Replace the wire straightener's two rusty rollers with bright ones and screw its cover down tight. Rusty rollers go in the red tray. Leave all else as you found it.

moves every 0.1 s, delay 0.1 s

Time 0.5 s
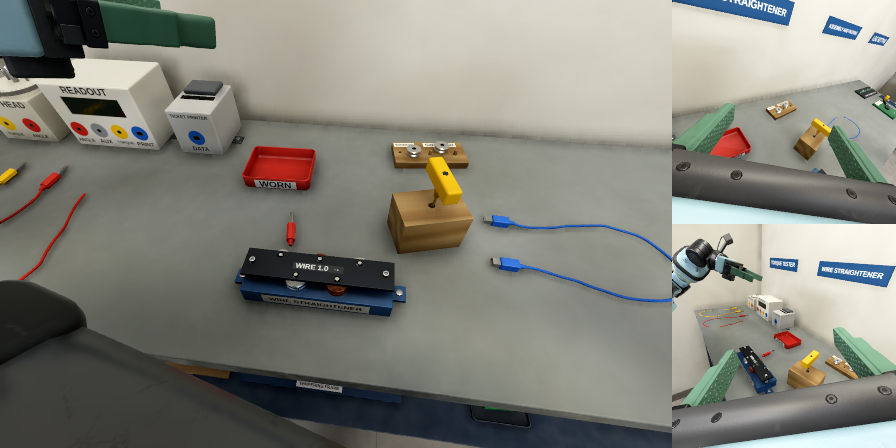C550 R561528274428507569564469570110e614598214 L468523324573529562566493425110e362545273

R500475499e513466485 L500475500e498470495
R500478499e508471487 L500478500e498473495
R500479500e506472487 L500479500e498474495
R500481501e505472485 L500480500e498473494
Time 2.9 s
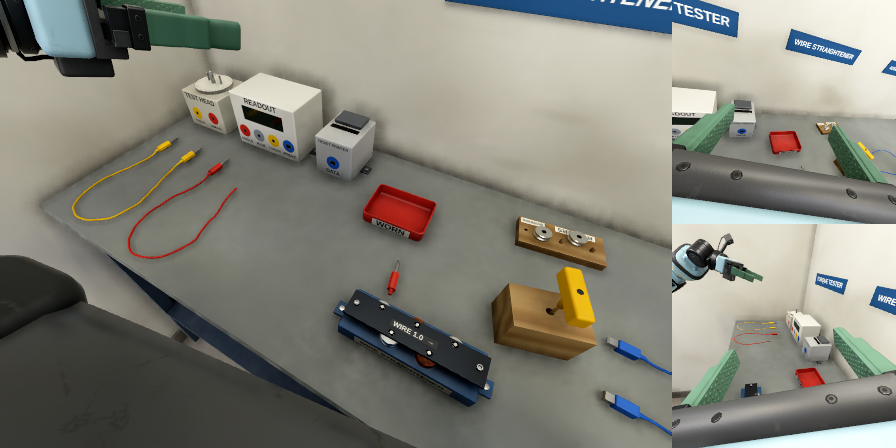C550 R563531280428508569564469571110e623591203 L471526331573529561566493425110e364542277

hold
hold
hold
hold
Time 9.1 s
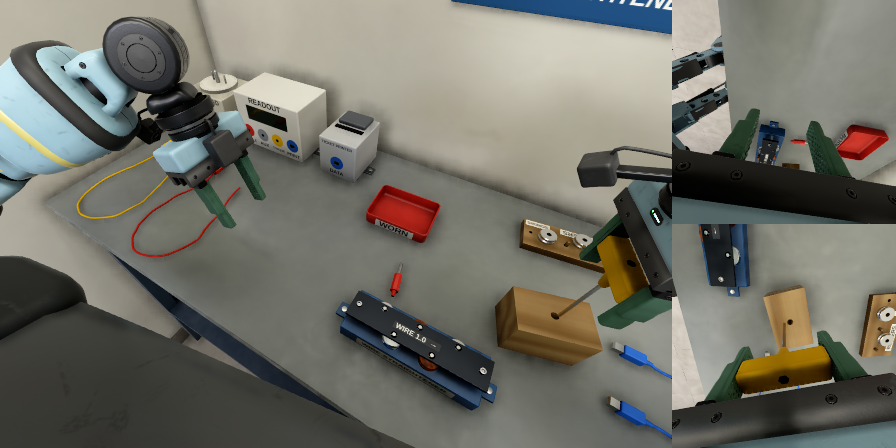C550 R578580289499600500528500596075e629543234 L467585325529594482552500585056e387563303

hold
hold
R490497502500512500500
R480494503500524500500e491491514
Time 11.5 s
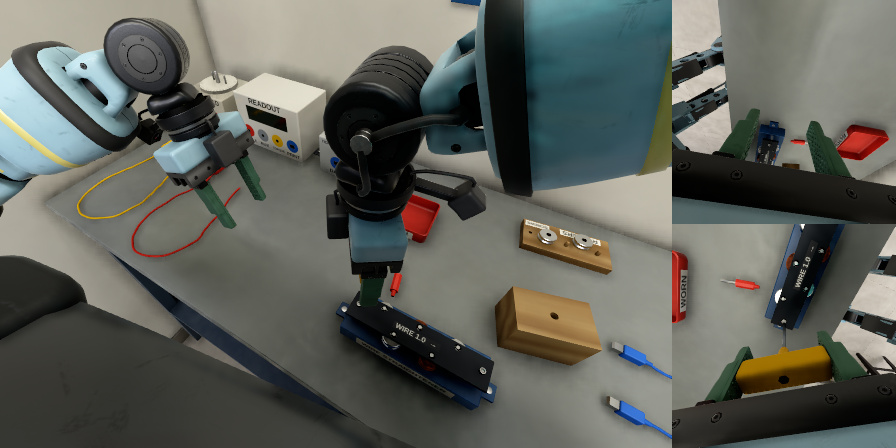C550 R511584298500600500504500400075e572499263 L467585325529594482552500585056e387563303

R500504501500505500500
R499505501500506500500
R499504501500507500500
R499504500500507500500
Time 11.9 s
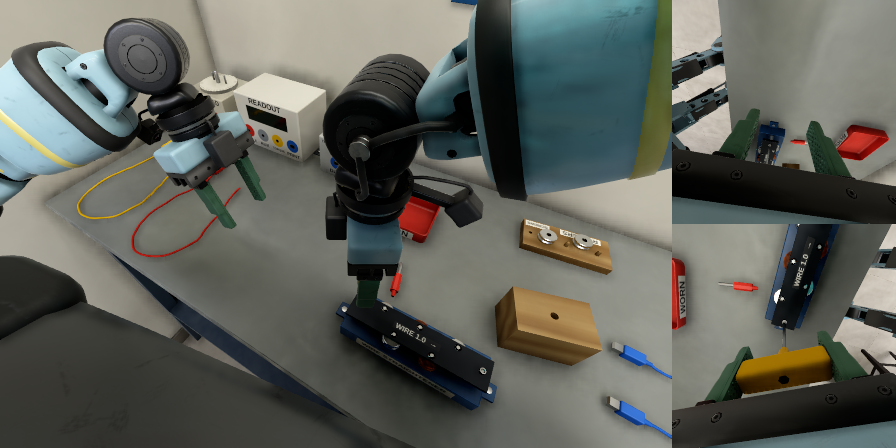C550 R510586299500600500496500400075e571500263 L467585325529594482552500585056e387563303

R500504500500505500500
R500504500
R500504500500501500500
R500504500
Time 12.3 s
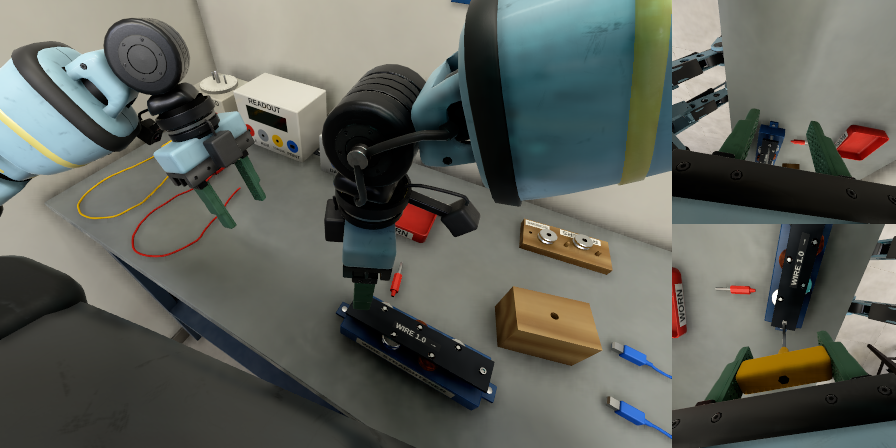C550 R510588299500600500490500400075e570500263 L467585325529594482552500585056e387563303

R500504500
R500504500
R500503500500496500500
R500503500500477500500
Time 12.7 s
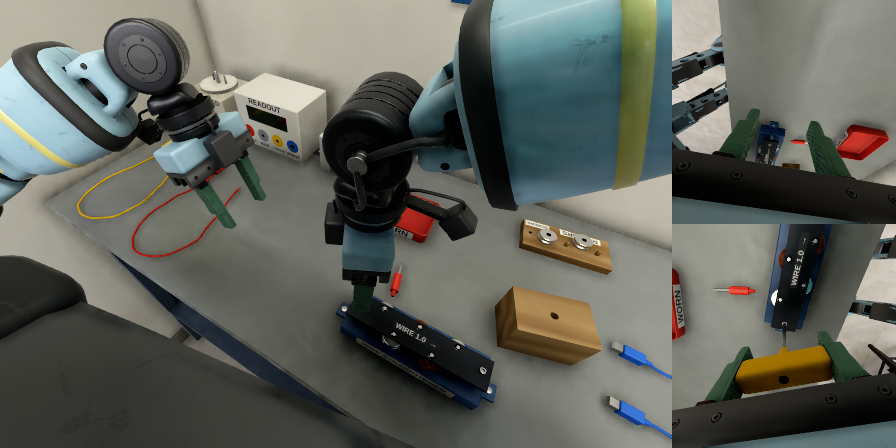C550 R510589299500600500490500400075e570500264 L467585325529594482552500585056e387563303

R499503500500460500500
R500503500500469501500
R500503500
hold
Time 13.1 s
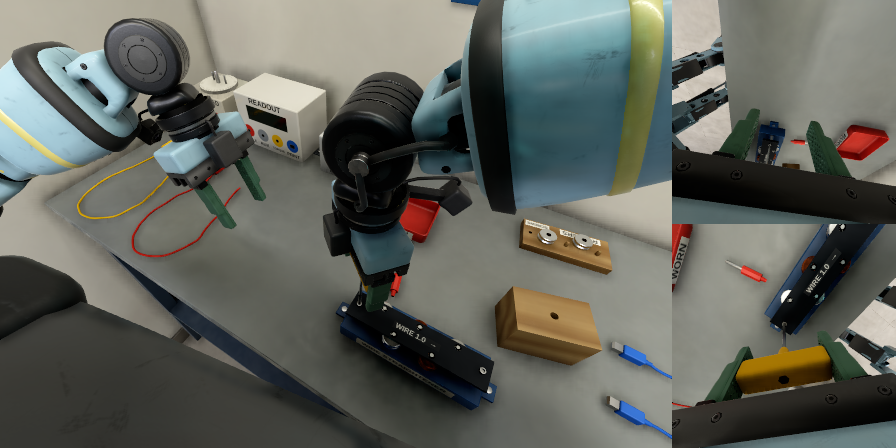C550 R510589299500600500530500405075e572504265 L467585325529594482552500585056e387563303

hold
R500503500500475500500
R500503500500450500500
R500503500500441501500
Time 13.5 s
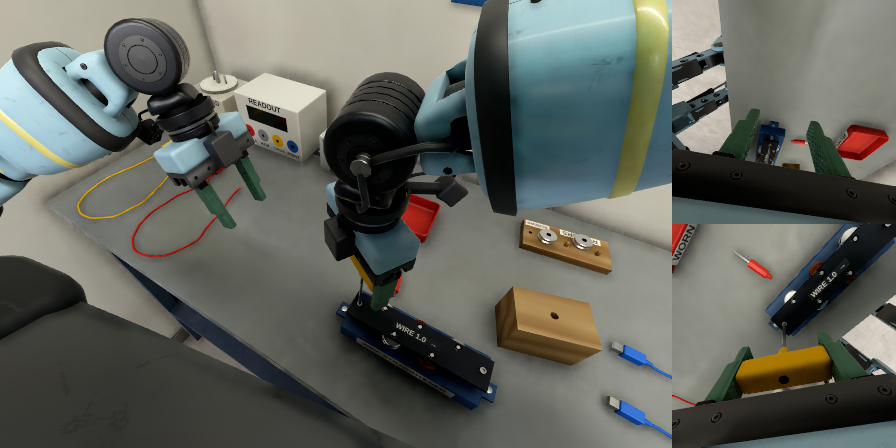C550 R510589299500600501543500410075e573505266 L467585325529594482552500585056e387563303

R500503500499440501500e510516505
R500503500500440501500
R500503500500440500500
R500503500500440500500
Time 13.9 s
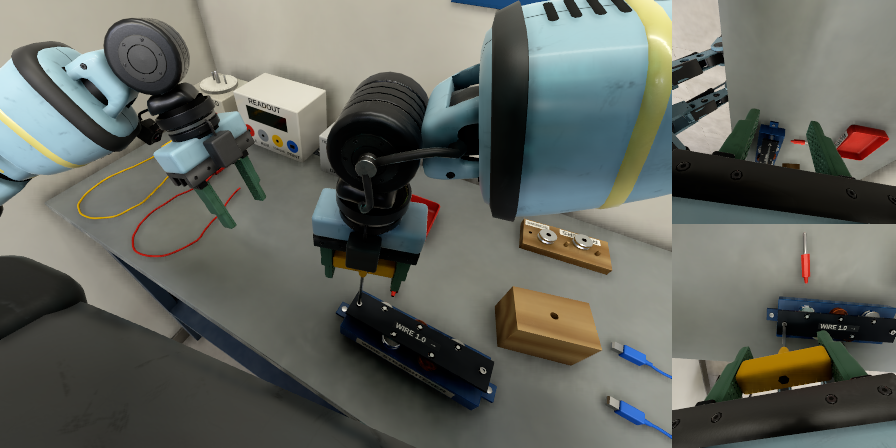C550 R510589299500600500597500476075e577512268 L467585325529594482552500585056e387563303

R500503500499439501500
R500503500499439501500e507514503
R500503500500440501500
R500503500500440501500
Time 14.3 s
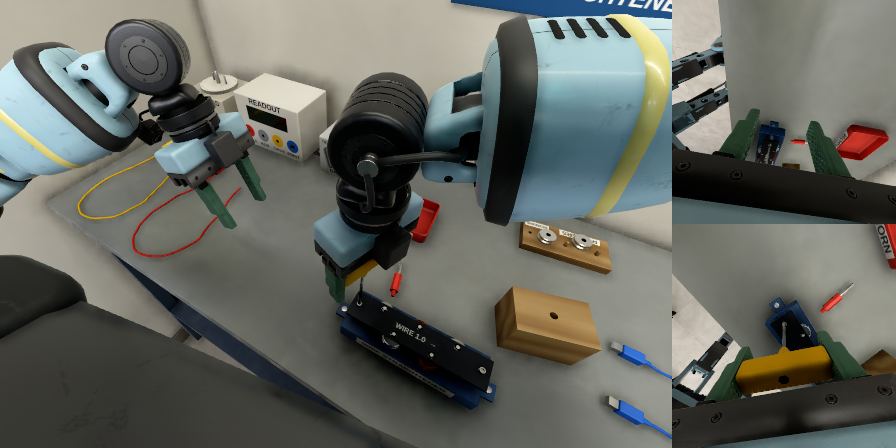C550 R511589299500600500573500569075e580518270 L467586325529594482552500585056e387563303

R500503500499440501500
R500503500499440500500
R500503500500440501500e503511502
R500503500500440501500
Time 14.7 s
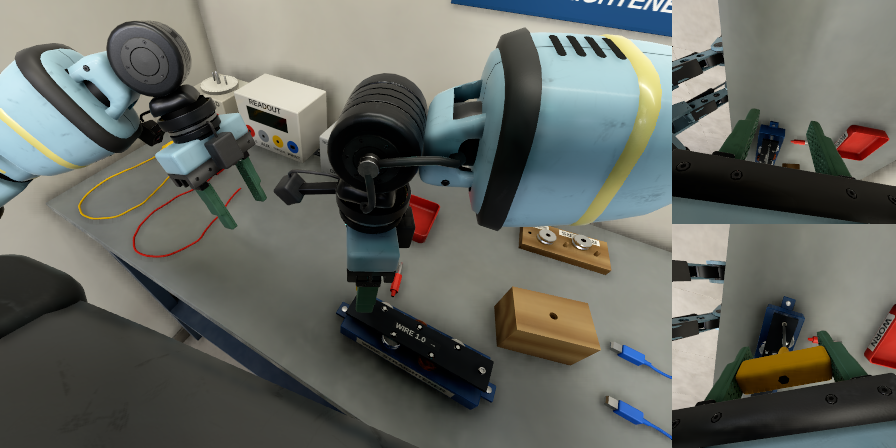C550 R511589299500600500492500600075e581524271 L467586325529594482552500585056e387563303

R500503501500441501500
R500503501499441500500
R499503501499440500500e499508502
R499503500500440501500
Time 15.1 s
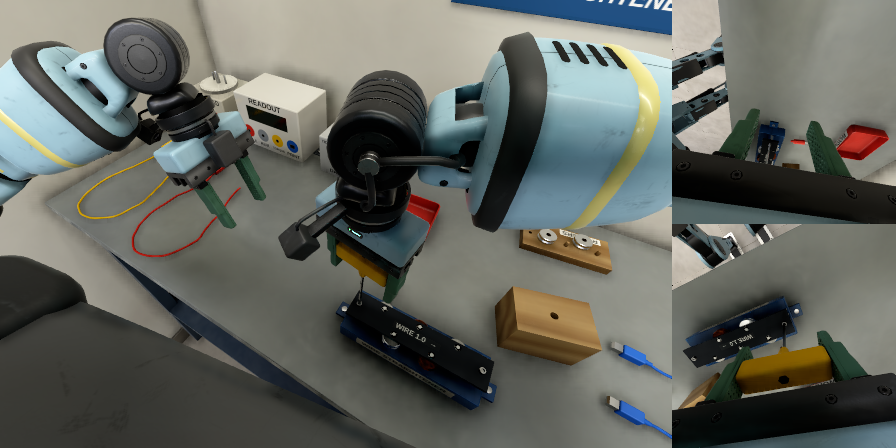C550 R511589299501600499418501557075e582527272 L467585325529594482552500585056e387563303

R499503500500440501500
R499503501500440501500
R499503501499440501500e501507501
R499503501500440501500
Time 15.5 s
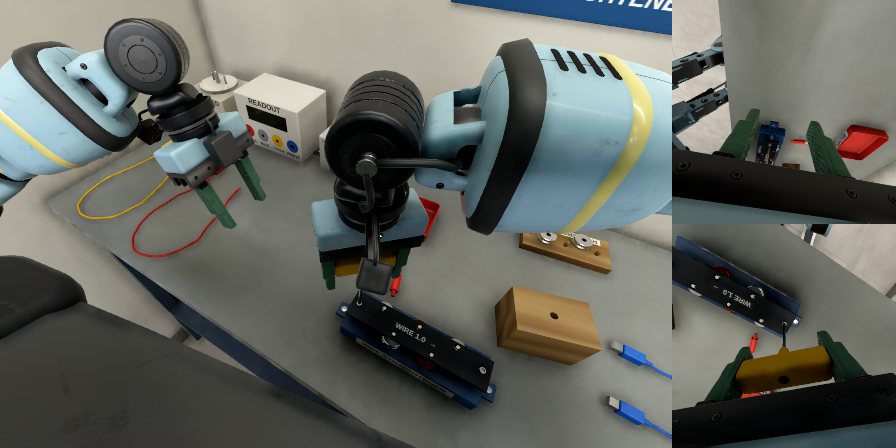C550 R511589299501600500404501472075e582530272 L467585325529594482552500585056e387563303

R499502500500443501500
R499497500500464501500
R500493500500491501500
R500493500500523500500
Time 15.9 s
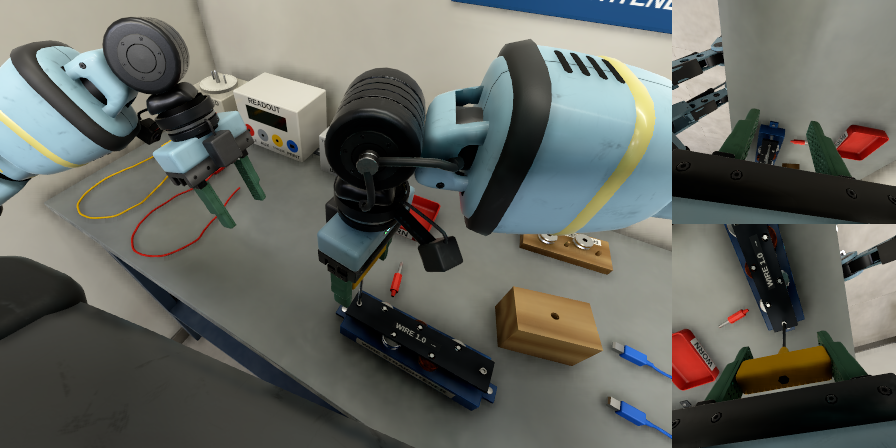C550 R510588299501600500440500420075e582532272 L467585325529594482552500585056e387563303

R500497500500547500500
R500500500500557500500e498491499
R501500500500560500500
R501499500500560500500
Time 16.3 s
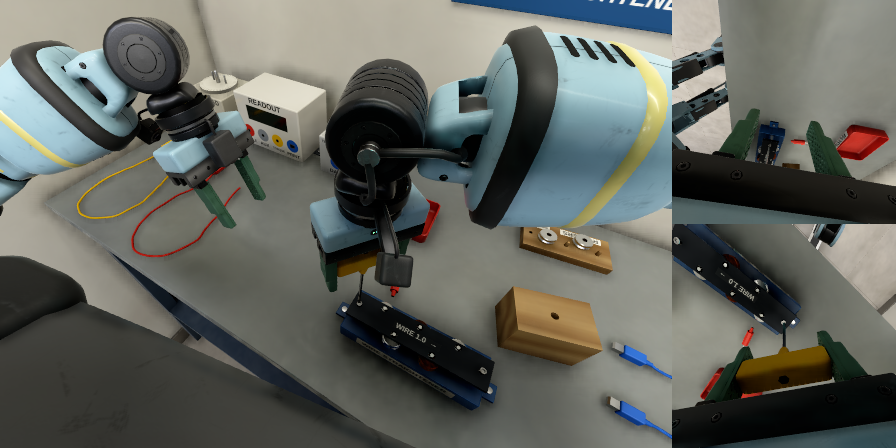C550 R510587299501600500406500466075e582529272 L467585325529594482552500585056e387563303

R500500500500560500500
R500500500500560500500e500491498
R500500499500560500500
R500500499500559500500
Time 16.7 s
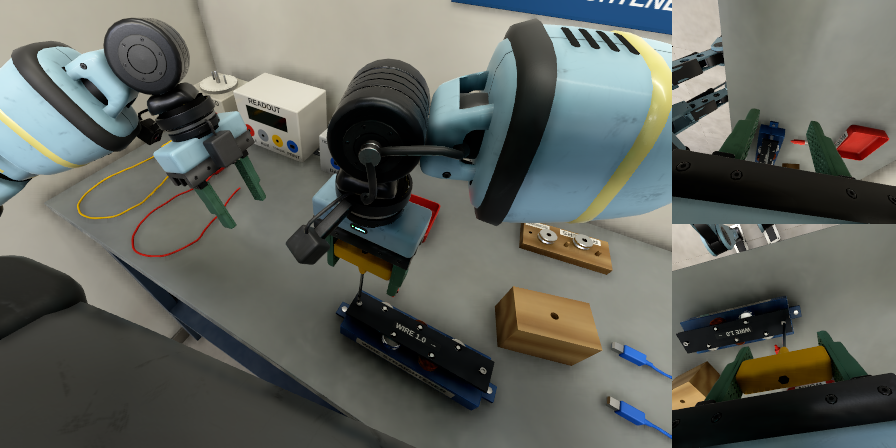C550 R511587299500600499421500562075e582526271 L467585325529594482552500585056e387563303

R500500500500560500500e497488498
R500500500500560500500
R500499500500560500500
R501500500500560500500
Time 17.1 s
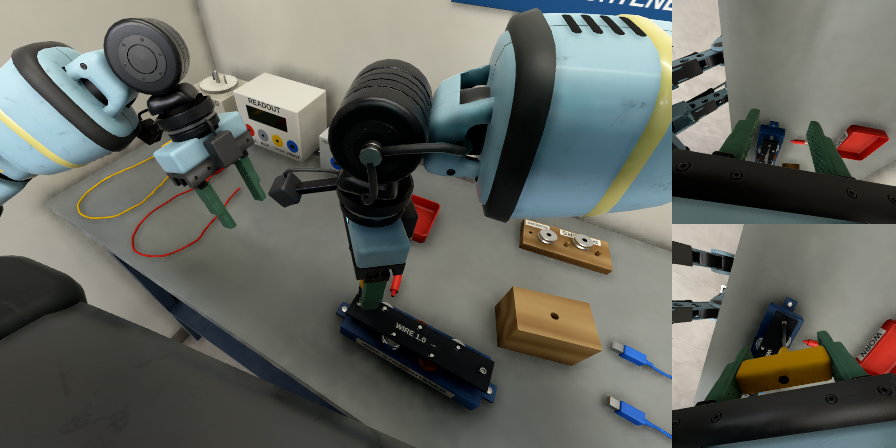C550 R511587299499600499499501600075e581521270 L467585325529594482552500585056e387563303

R500500500500560500500e496487497
R500500500500560499500
R499499500500560499500
R499500500500560500500
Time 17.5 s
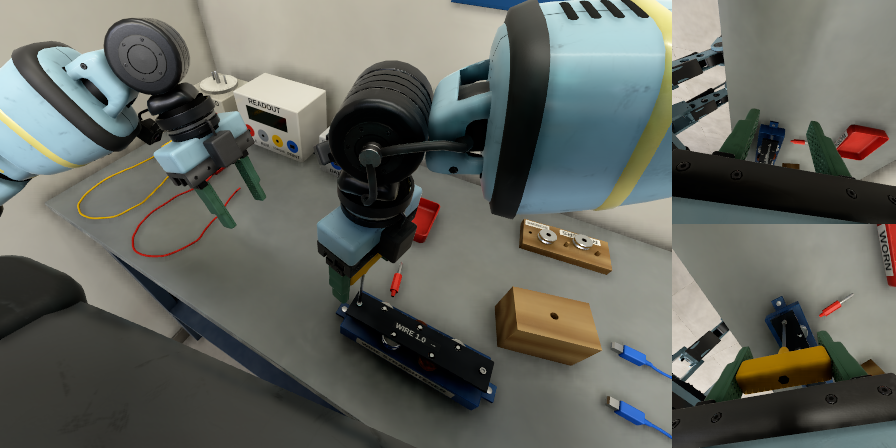C550 R511587299500600500578500563075e580516269 L467585325529594482552500585056e387563303

R500500499500560500500e494484495
R500500500500560500500
R500500500500560500500
R500500500500560499500
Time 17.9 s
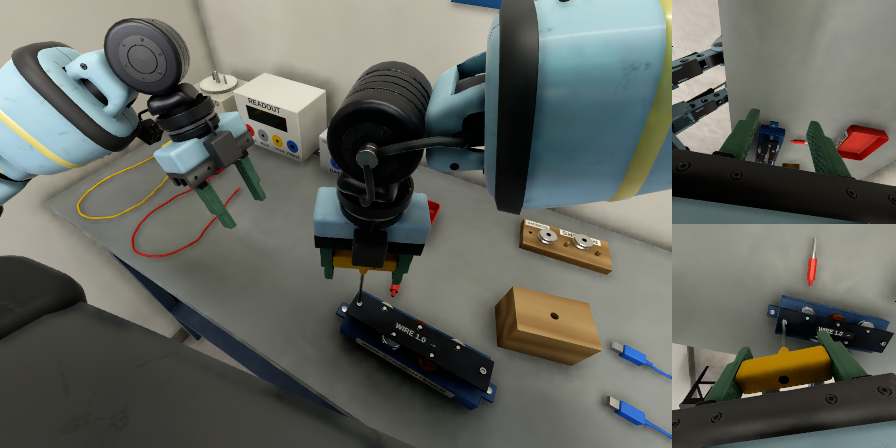C550 R510587299499600500599501490075e577510267 L467585325529594482552500585056e387563303

R500500500500560499500e488481493
R500500501500559500500
R501500501500556500500
R501501500500535500500
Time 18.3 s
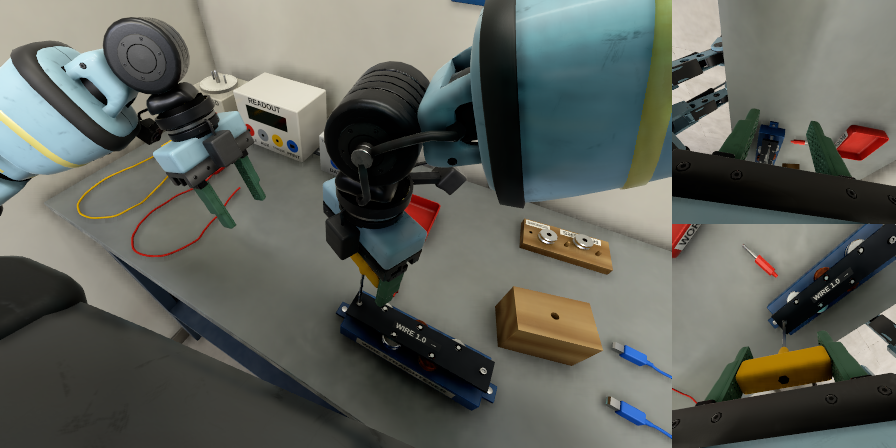C550 R510587299500600500545500411075e573502264 L467585325529594482552500585056e387563303

R500503500
R500505500500502500500
R500506500
R500504500
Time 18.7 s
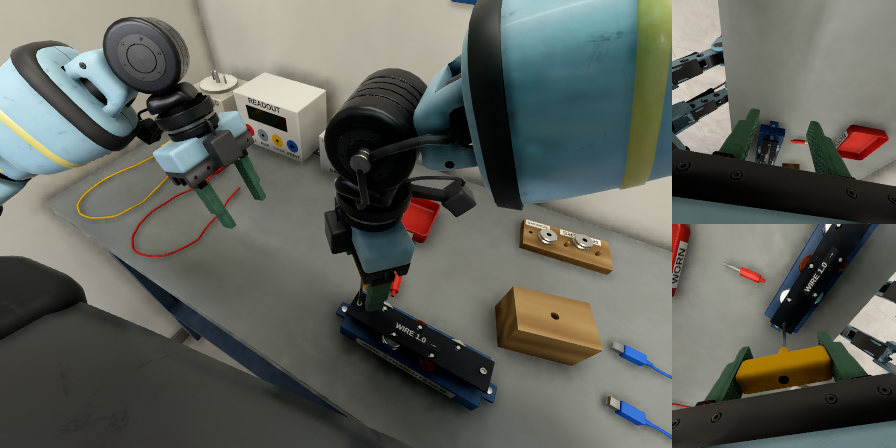C550 R510588299500600500525500403075e571501264 L467585325529594482552500585056e387563303

hold
hold
R500502500500475500500
R500502500500450500500
R500502500500440500500
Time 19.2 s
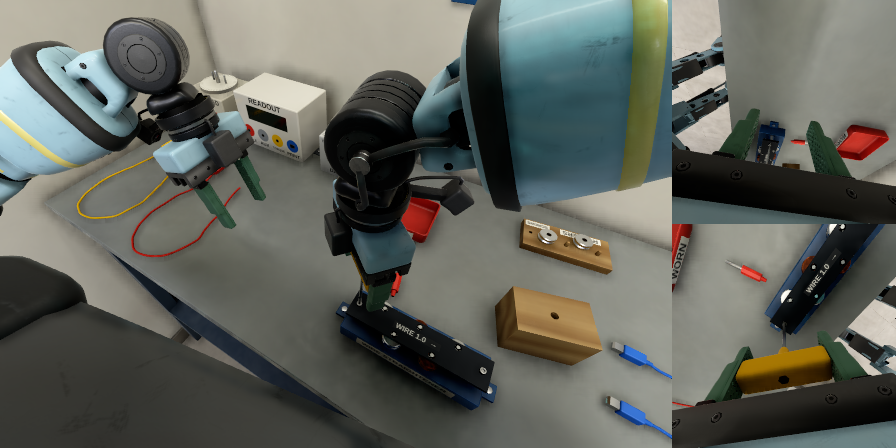C550 R510588299500600501538500407075e571502264 L467585325529594482552500585056e387563303

R500502500500440501500e510516506
R500502500500439501500
R500502500500440500500
R500502500500439500500
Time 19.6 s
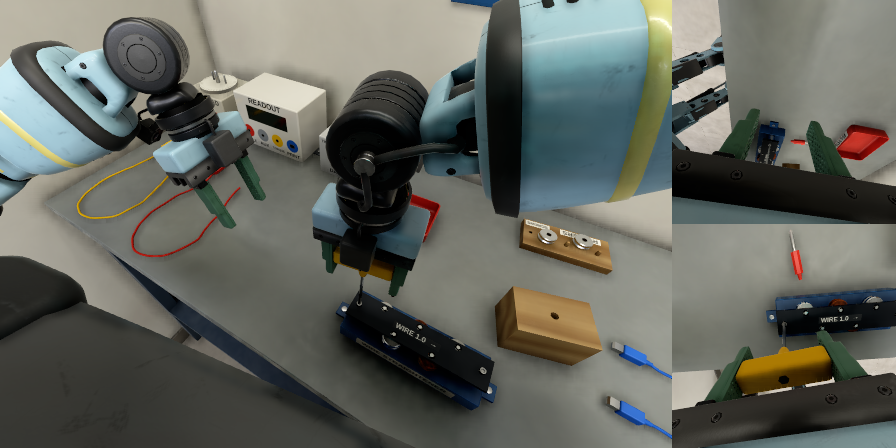C550 R510589299500600500596500471075e576509267 L467585325529594482552500585056e387563303

R500502500500439501500
R500502500499440501500e506514504
R500502500499440501500
R500502500500439501500
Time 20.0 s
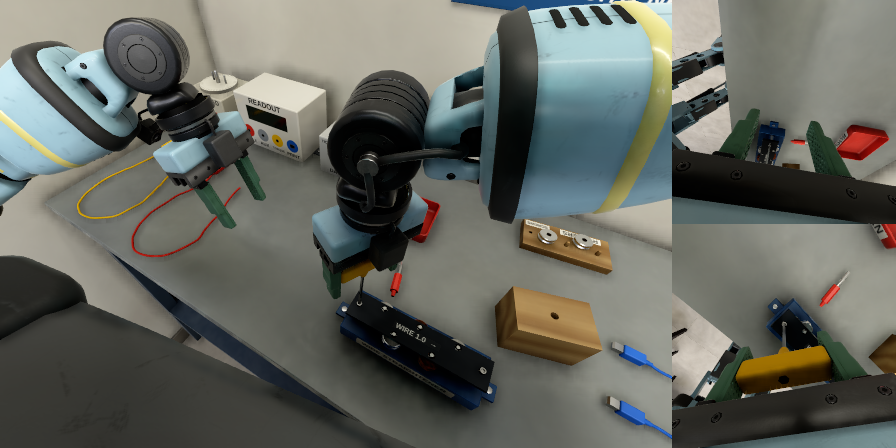C550 R510589299500600500583500556075e579516269 L467585325529594482552500585056e387563303

R500502500500439501500
R500502500500440500500
R499502500500439500500e501511503
R500502500499439501500
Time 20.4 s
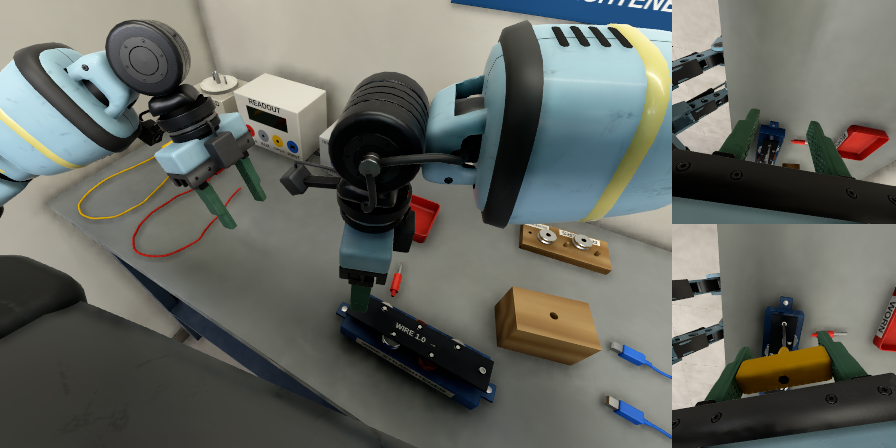C550 R511589299500600500519500598075e581522270 L467586325529594482552500585056e387563303

R500502501499440501500
R499501500499440501500e502511502
R499501500500440500500
R499501500500440500500
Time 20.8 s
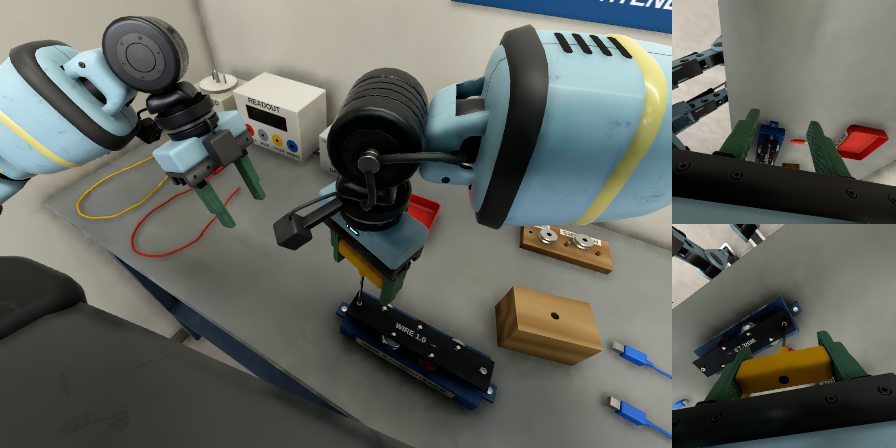C550 R511589299500600499427501569075e581526271 L467585325529594482552500585056e387563303

R499501500499440501500e502508501
R499501500499440501500
R499501500500440501500
R499501500500441501500
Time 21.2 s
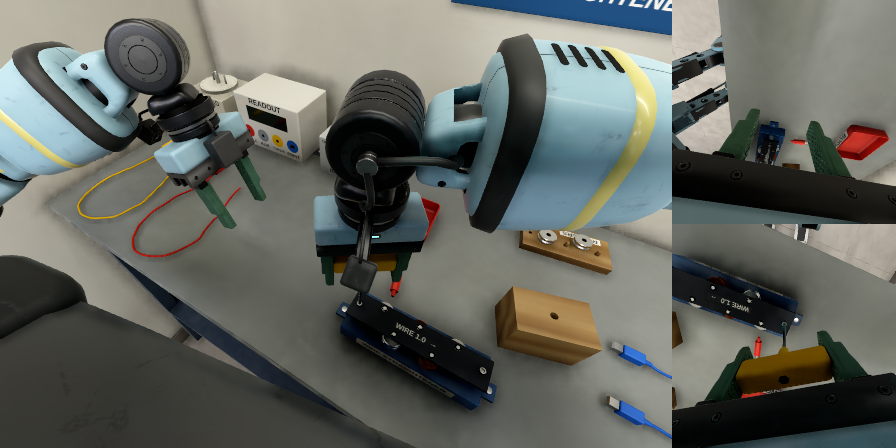C550 R511589299501600500401501486075e582529272 L467586325529594482552500585056e387563303

R499500500500444501500
R499497500500465500500e500500500
R499493500500491500500
R500492501500523501500
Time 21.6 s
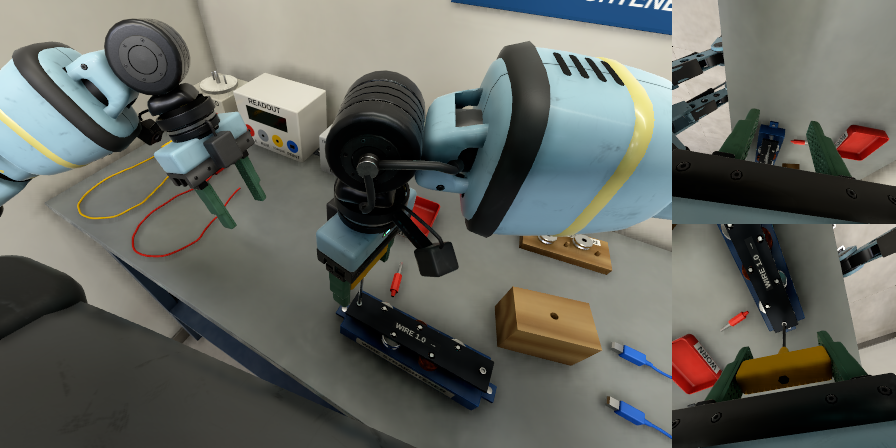C550 R511589299501600500434501425075e582531272 L467586325529594482552500585056e387563303

R500495500500547501500
R501499500500558500500e498491499
R501500500500560500500
R500500500500560500500
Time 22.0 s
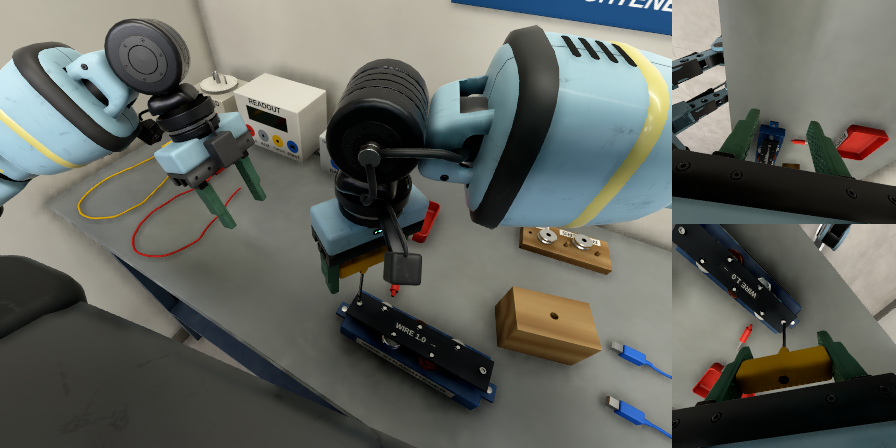C550 R510587299501600500405501469075e582528272 L467586325529594482552500585056e387563303

R500500499500560500500
R500500500500560500500e499490498
R501500500500560500500
R500500500500559500500
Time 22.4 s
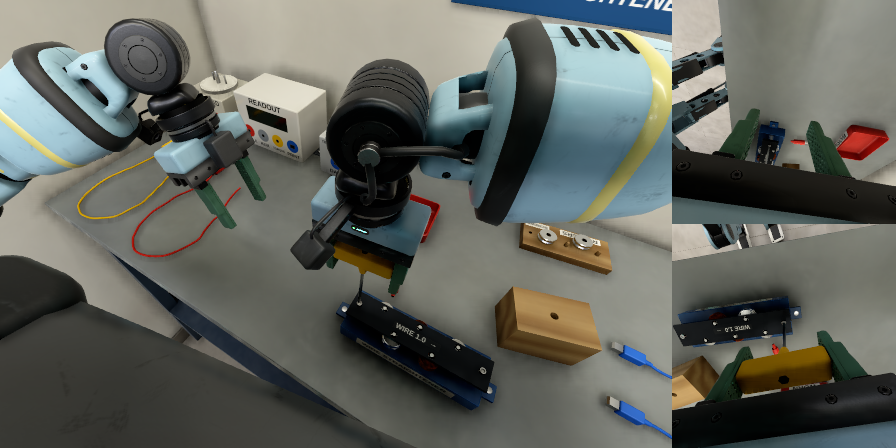C550 R511587299500600500417501555075e581525271 L467586325529594482552500585056e387563303

R500500499500560500500e498488498
R500500499500560500500
R500500500500560500500
R500500500500560500500e497488497
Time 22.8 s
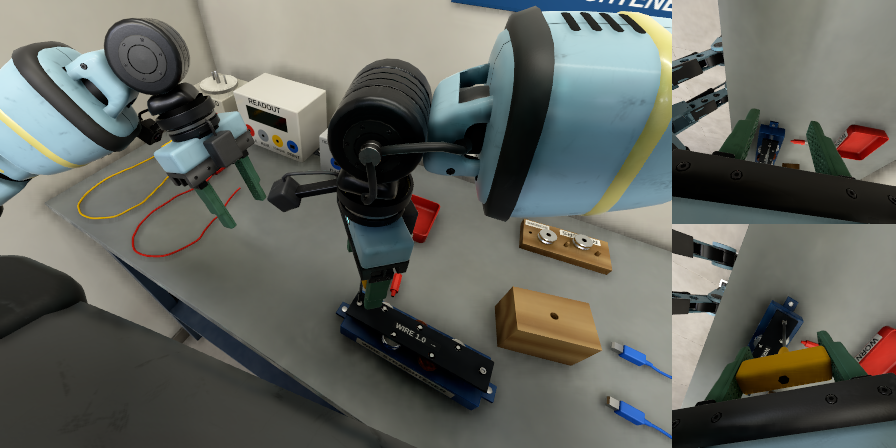C550 R511587299500600499480501598075e581520270 L467585325529594482552500585056e387563303

R500500500500560500500
R499499500500559500500
R500500500500560499500e492484496
R500500500500560499500
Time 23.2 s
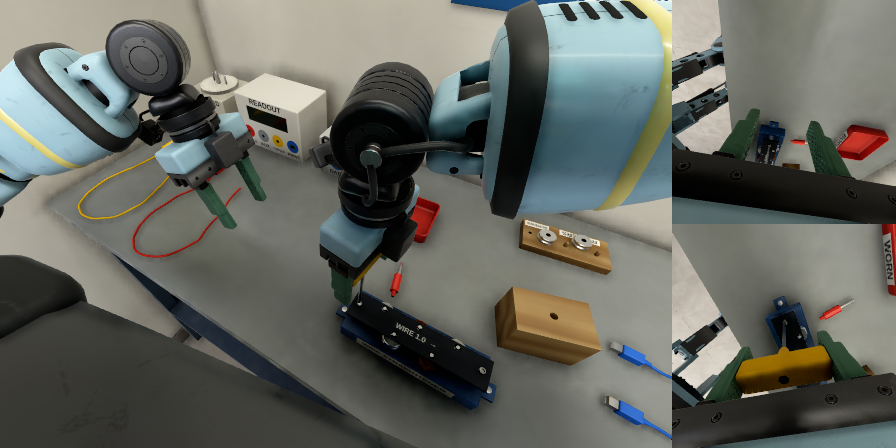C550 R510587299499600500572501569075e580516269 L467586325529594482552500585056e387563303

R500500500501559500500
R500499500501560500500
R500499500500561500500e490482494
R500500500500560500500
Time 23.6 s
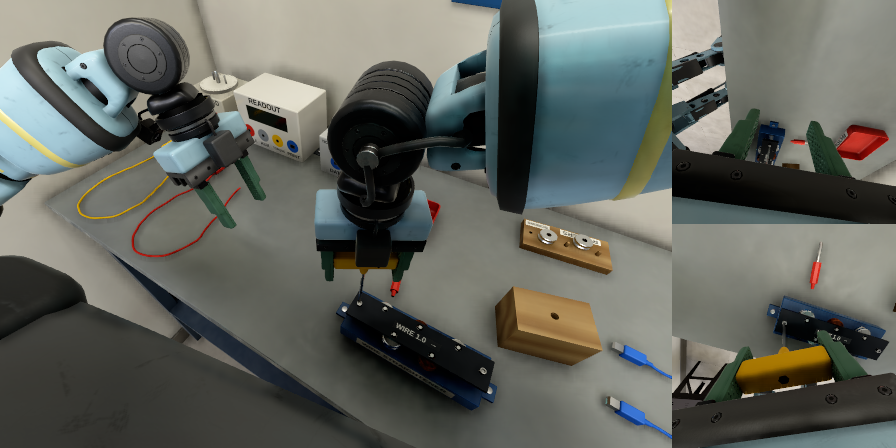C550 R510587299499600501599501486075e576508266 L467585325529594482552500585056e387563303

R500500500500559500500
R500501500500560500500
R500500501500556499500e484482492
R501501501500535499500
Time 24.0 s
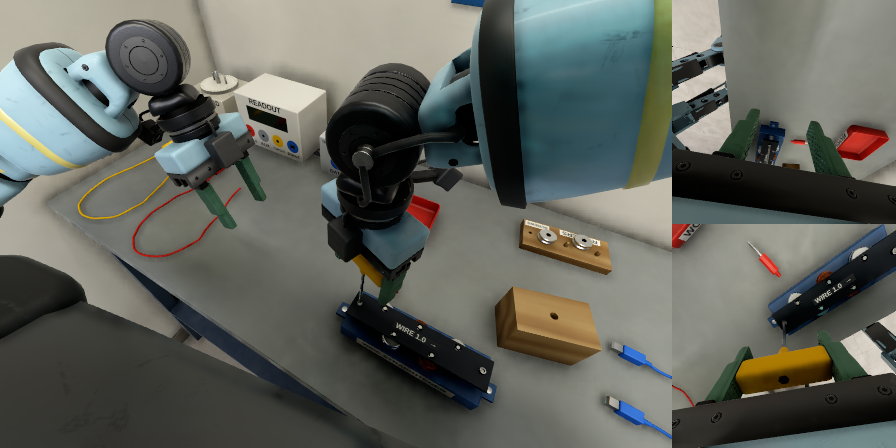C550 R510587299500600501551501414075e572501264 L467586325529594482552500585056e387563303

R500502500500512500500
R500505500
R501506500
R501504500500500500500
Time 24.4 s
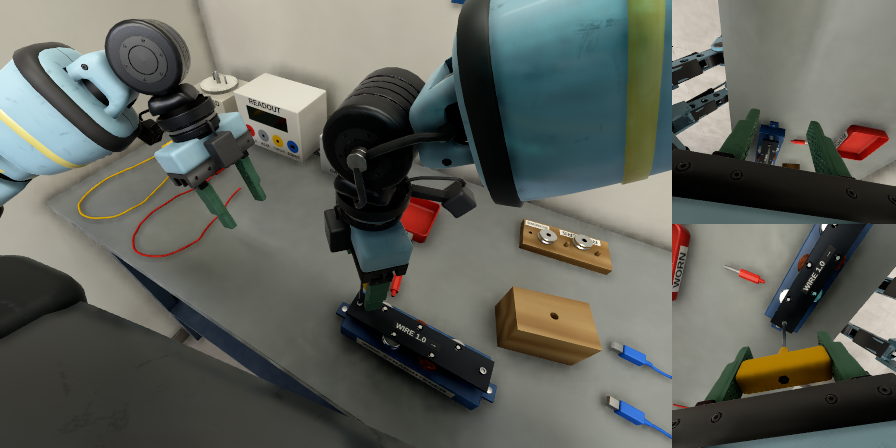C550 R510588299500600501522500402075e568498263 L467586325529594482552500585056e387563303

hold
hold
R500502500500475500500
R500502500500450500500
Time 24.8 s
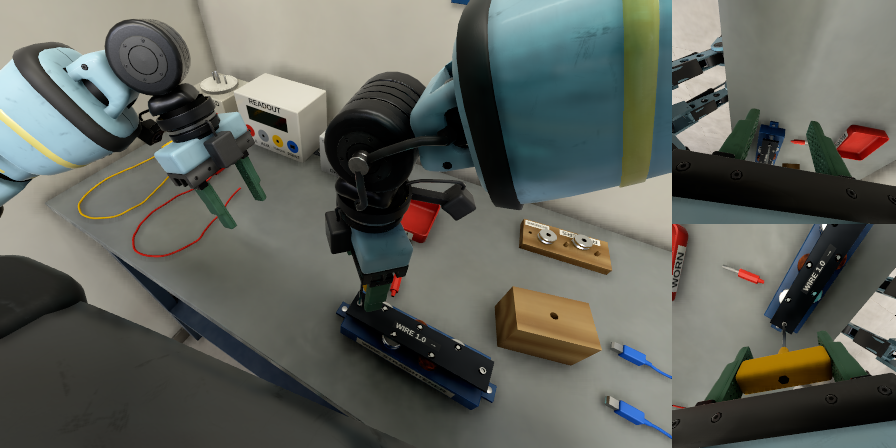C550 R510589299500600501526501403075e569498263 L467586325529594482552500585056e387563303

R500502500500440500500
R500502500500440500500
R500502500500440500500
R500502500499439501500e509517506
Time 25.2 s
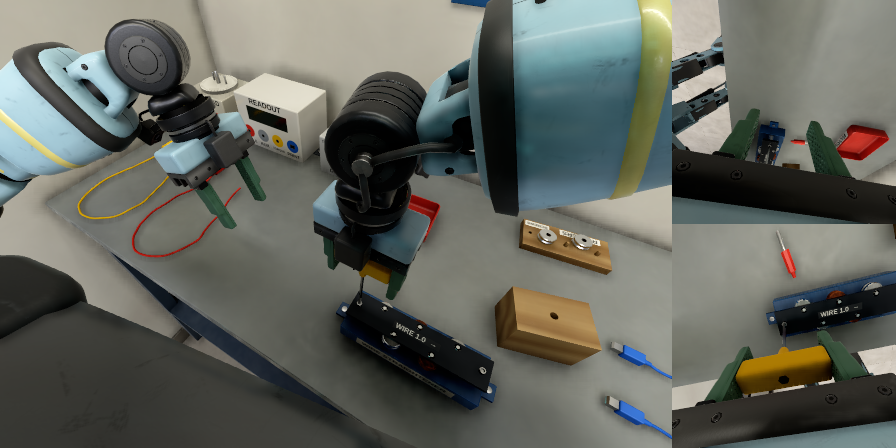C550 R510589299500600501590500457075e574506266 L467586325529594482552500585056e387563303

R500502500499439501500
R500502499500439501500
R500502499500440501500
R500502500499440501500
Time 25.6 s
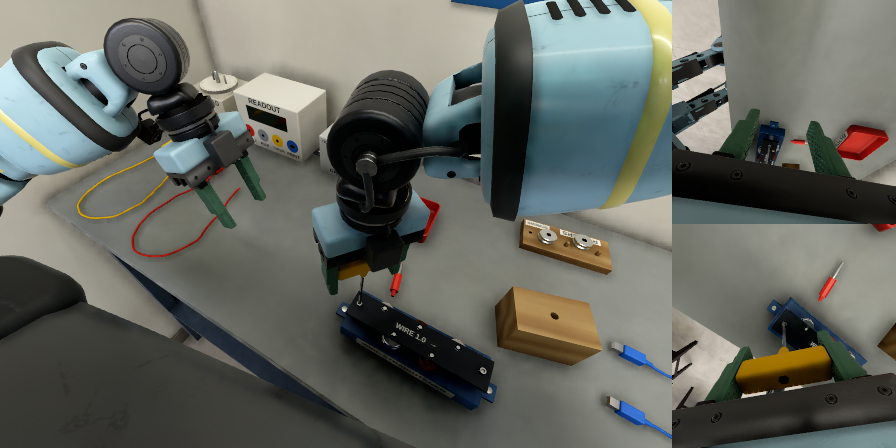C550 R510589299500600500590500544075e578512268 L467585325529594482552500585056e387563303

R500502500499440500500e504514504
R500502500500439501500
R500502500500439501500
R499502500499440500500e503512503
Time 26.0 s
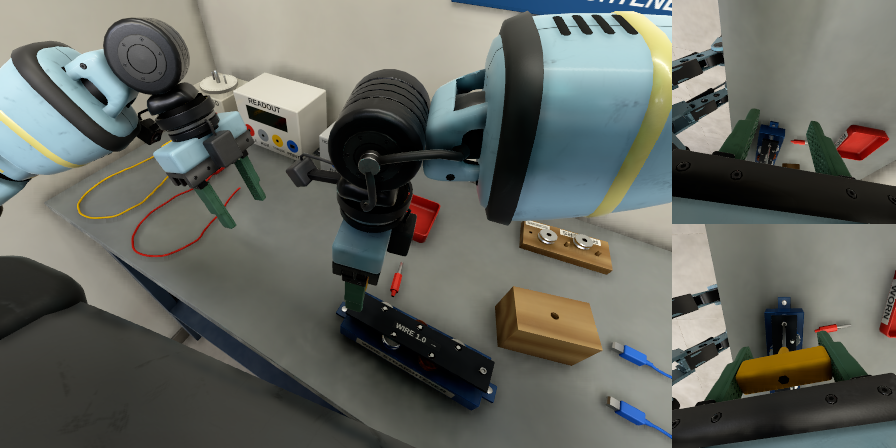C550 R511588299500600500533500594075e580518269 L467585325529594482552500585056e387563303

R499502500499440500500
R499502500500440501500
R500501500499439501500
R500501500499440501500e502511502
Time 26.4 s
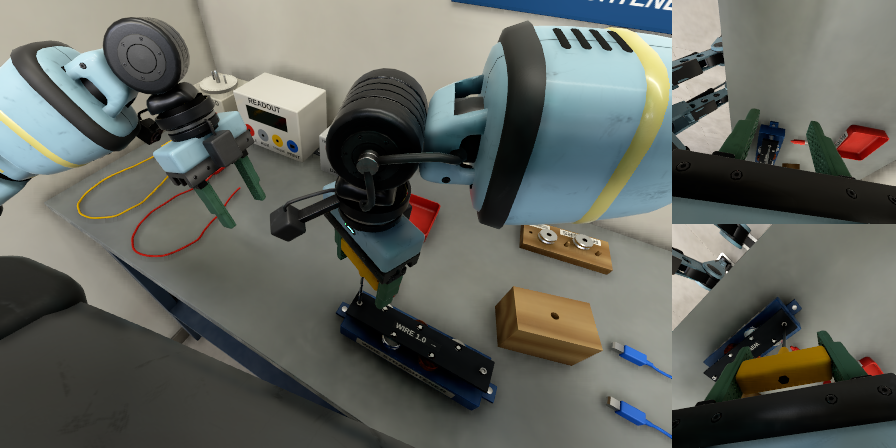C550 R511588299501600500438501579075e581523271 L467585325529594482552500585056e387563303

R499501500499440501500
R499501500500439501500
R499501500500440500500e501506501
R499501500500440500500
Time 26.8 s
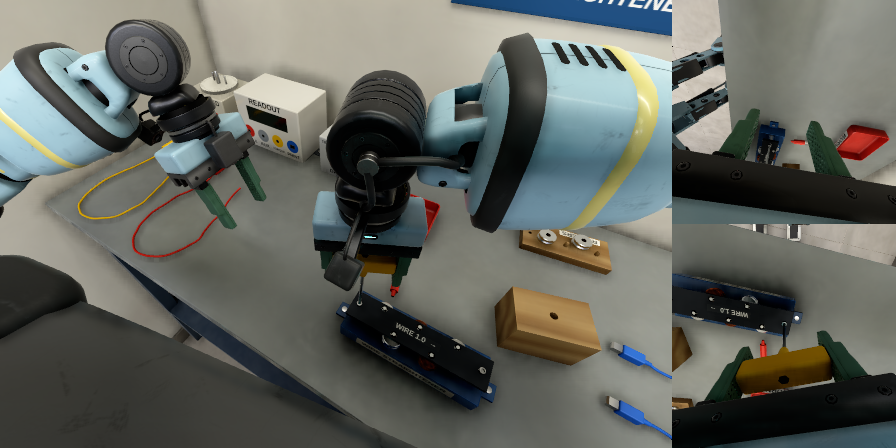C550 R511589299501600500400501500075e582528272 L467586325529594482552500585056e387563303

R499501500499440500500
R499501500499445501500
R499497500500465501500
R499493500500491501500
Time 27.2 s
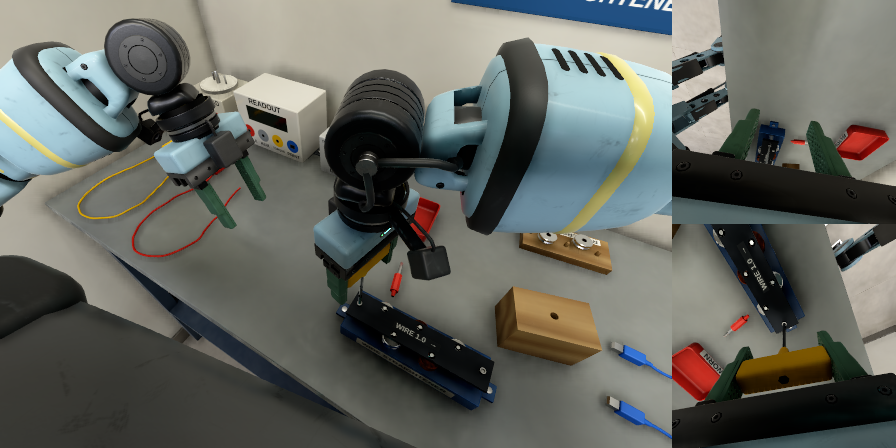C550 R511589299501600500432501427075e582531272 L467586325529594482552500585056e387563303

R499492500500523501500e501491498
R500495500500547500500e500489498
R501499500500557500500e498491499
R501500500500559500500
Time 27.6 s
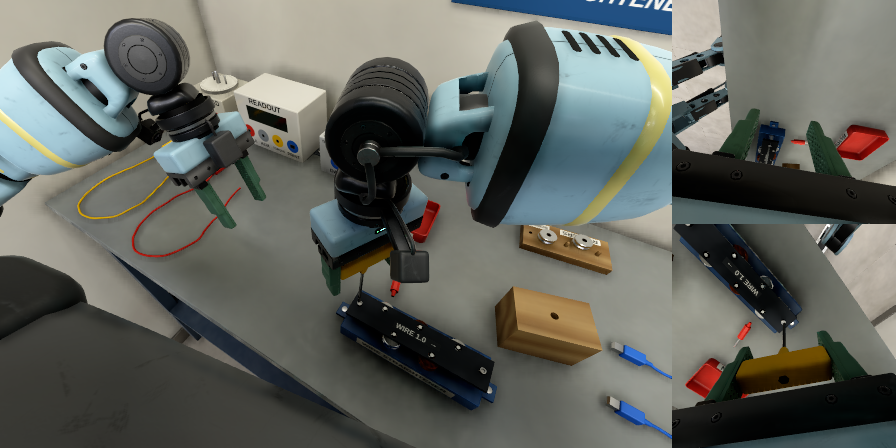C550 R510586299501600500408501462075e582528272 L467585325529594482552500585056e387563303

R501500500500560500500
R500500500500561500500
R500500500500560500500e497488498
R500500500500559500500
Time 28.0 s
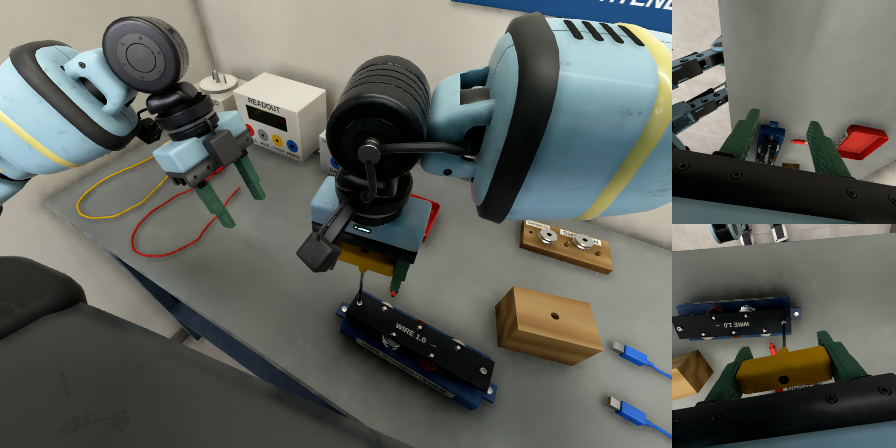C550 R510586299500600499413501549075e582525271 L467585325529594482552500585056e387563303

R500500499500560500500
R500500499500560500500
R500500500500560500500
R500500500500560500500e496487497
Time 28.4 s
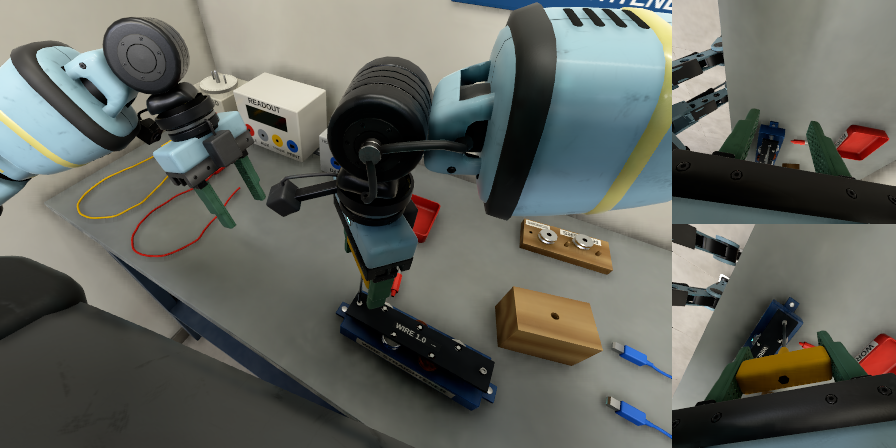C550 R510586298500600499483501599075e581520270 L467585325529594482552500585056e387563303

R500500500500560499500
R500499499500560500500
R500500500500559500500e495484495
R500500500500560500500
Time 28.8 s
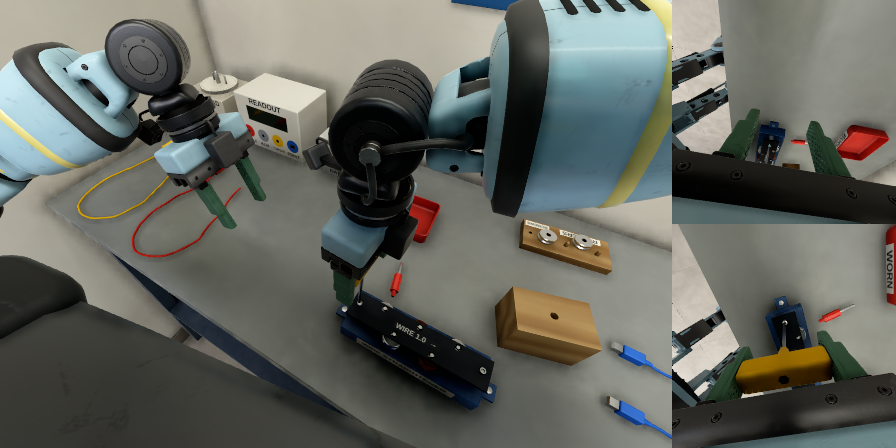C550 R510587299499600499558501581075e580515269 L467586325529594482552500585056e387563303

R499500500500560499500
R500499500500560499500
R500499501501559499500
R500500500501559500500e489481493
